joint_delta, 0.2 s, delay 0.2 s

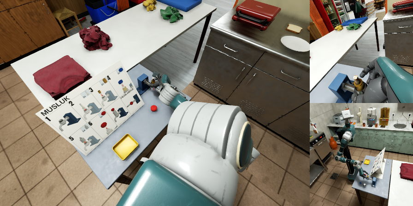R joints -32 22 28 116 -10 -48 113, 375 -500 137, 76 -4 -65, -5 -100 1, 26, tips 15 18 125, 15 75 125, 6 43 75, -10 40 66, -21 39 60. Torso joints 821. Base. Head -57 57. Camera 88 -64 729, 29 -45 -84, -84 -54 0

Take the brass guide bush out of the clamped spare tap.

R500499500500499500500490t500508500i500494501m500500500r500500500l500500500 B500500500 E500500
